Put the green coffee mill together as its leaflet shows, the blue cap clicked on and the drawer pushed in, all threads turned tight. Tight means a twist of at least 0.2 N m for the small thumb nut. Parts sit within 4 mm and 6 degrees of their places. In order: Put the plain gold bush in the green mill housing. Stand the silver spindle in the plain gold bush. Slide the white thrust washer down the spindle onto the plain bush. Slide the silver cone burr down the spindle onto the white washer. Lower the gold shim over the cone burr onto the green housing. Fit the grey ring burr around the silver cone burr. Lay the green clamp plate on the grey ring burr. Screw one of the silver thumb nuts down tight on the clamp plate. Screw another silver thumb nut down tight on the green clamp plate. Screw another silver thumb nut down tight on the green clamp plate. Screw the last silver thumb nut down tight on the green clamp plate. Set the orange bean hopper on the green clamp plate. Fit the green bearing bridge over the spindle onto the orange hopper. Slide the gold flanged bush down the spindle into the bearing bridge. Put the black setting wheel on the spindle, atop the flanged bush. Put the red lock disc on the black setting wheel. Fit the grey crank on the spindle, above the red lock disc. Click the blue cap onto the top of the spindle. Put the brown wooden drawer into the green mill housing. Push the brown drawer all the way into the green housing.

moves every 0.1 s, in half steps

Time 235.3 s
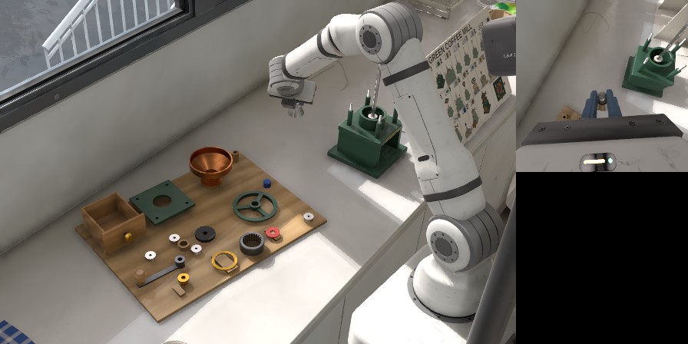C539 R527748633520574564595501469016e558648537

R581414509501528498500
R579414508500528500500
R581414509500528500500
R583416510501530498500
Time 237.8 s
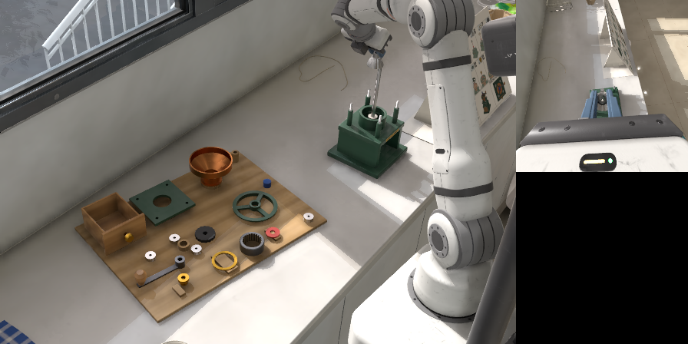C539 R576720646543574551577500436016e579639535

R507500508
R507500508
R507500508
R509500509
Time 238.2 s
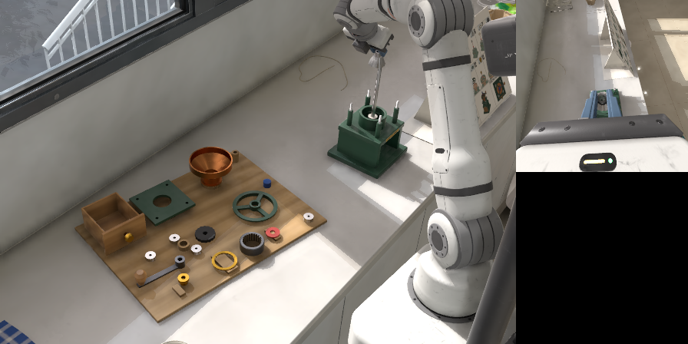C539 R578720648543574551577500436016e579640536

R507502508
R508500506
R507500508
R507500508
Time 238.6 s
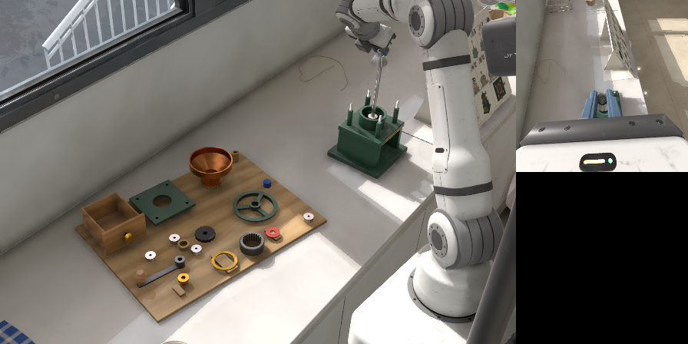C539 R579721650543574551577500436016e580641537

R507502508
R507500508
R507502508
R504506505
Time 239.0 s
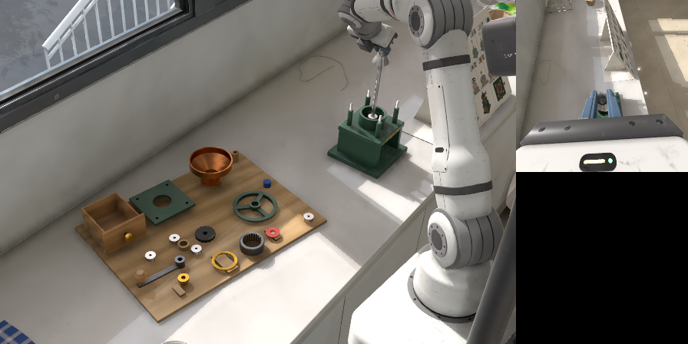C539 R581722652543574551577500436016e580642539

R502508501
R501510498
R501508498
R500506500
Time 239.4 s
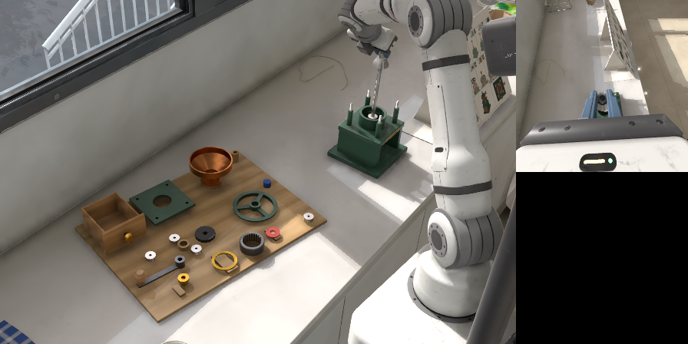C539 R581724652543574551577500436016e580642540

R500504500
hold
hold
hold
R499512497
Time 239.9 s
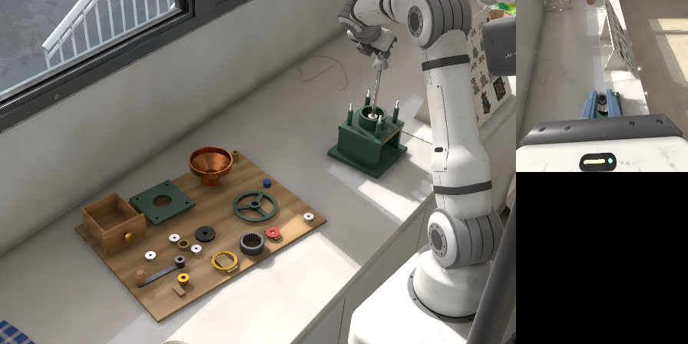C539 R581724652543574551577500436016e580642540

R499526497
R500550500
R500568500
R500582500
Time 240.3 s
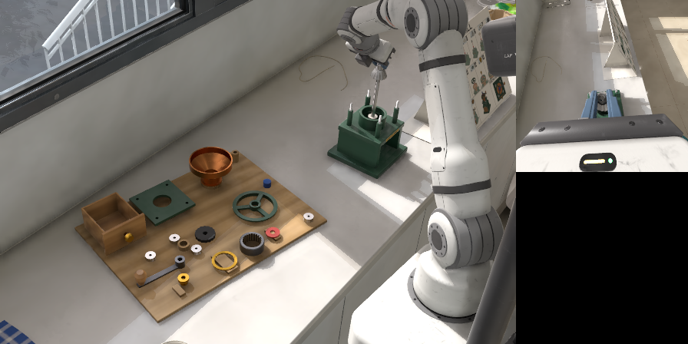C539 R581734651543574551577500436016e579645543

R498584499
R499586497
R501584498
R501578498
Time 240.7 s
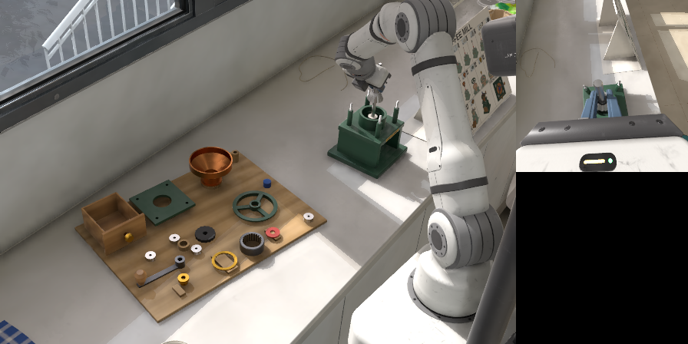C539 R581752651543574551577500436016e576651551

R501568498
R498550499
R498530499
R501514498
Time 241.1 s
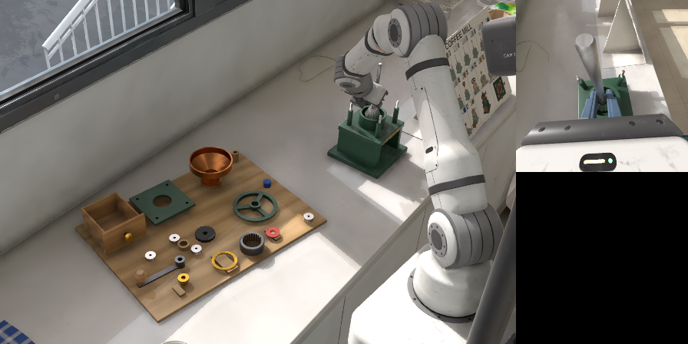C539 R581764651543574551577500436016e575657556

R501506498500500500510
R501502498500500500509
hold
R500500500
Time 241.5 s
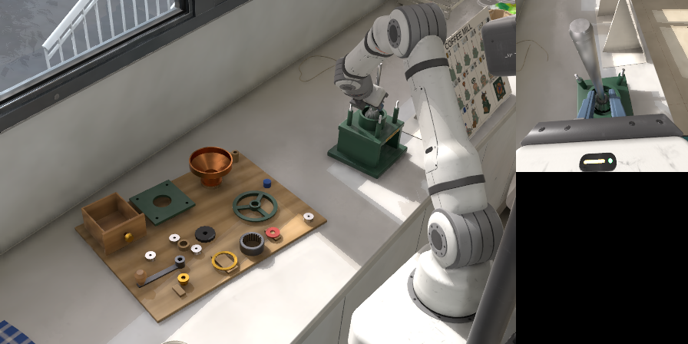C539 R581765651543574551577500436025e575657556

hold
hold
hold
hold
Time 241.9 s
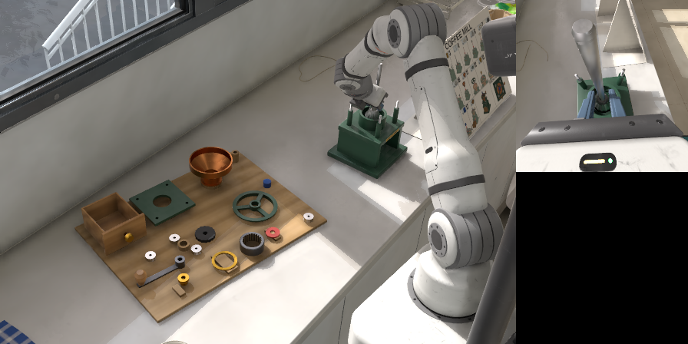C539 R581765651543574551577500436025e575657556

R497492494
R490480485
R477460472
R467444460
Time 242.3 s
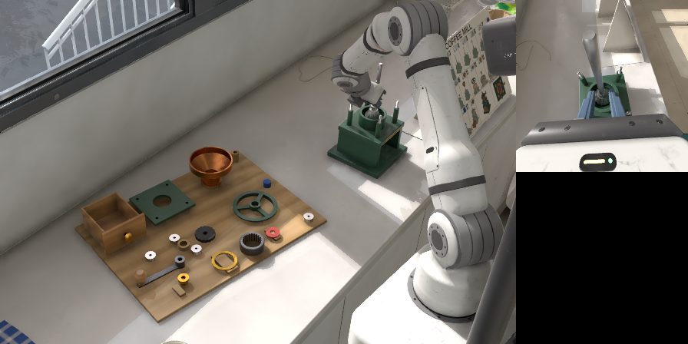C539 R577759647543574551577500436025e574654553

R452440445
R443448433500502500540
R434474424500514500540
R431500418500526500540
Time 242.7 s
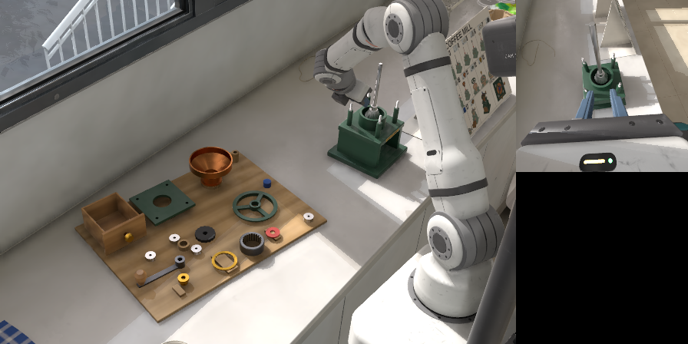C539 R565751633546574549573500431034e570646542

R429520417500530500540
R429528417500528500538
R429530417498526499500
R429530417497526501500
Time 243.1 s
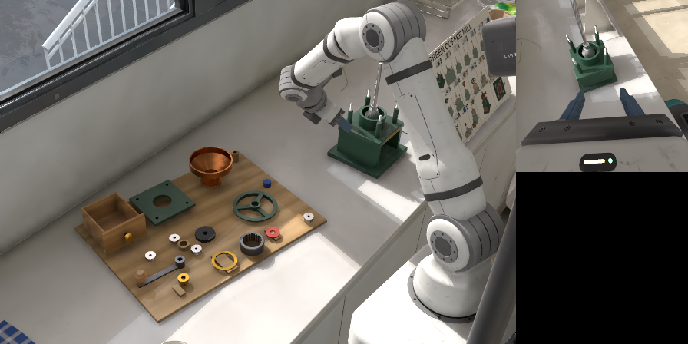C539 R550756615555574539558500418070e559648538

R429530417499526502500
R429528417500526500500
R426528417500528500500
R426530417500528500500
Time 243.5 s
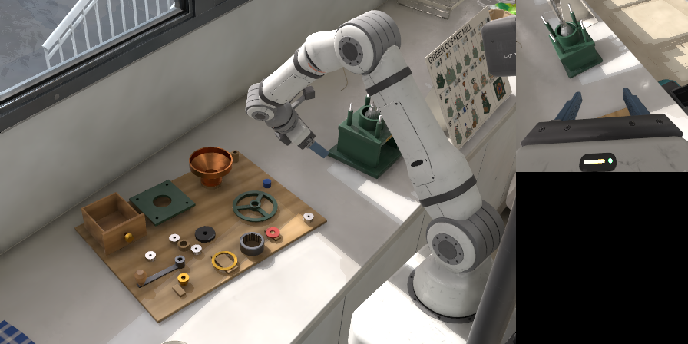C539 R535762598561574528541501409077e548652535

R428530418500526500500
R429530417497526501500
R427528416497526501500
R427528416500526500500
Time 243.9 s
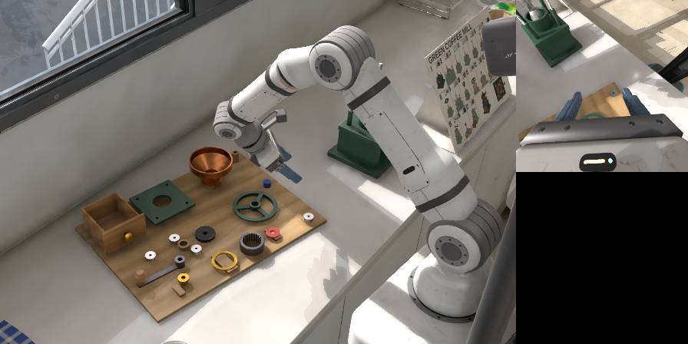C539 R520768580565574516524500403077e537658531

R427530416500526500500
R427530416499526502500
R426530417499526502500
R426528417500528500500
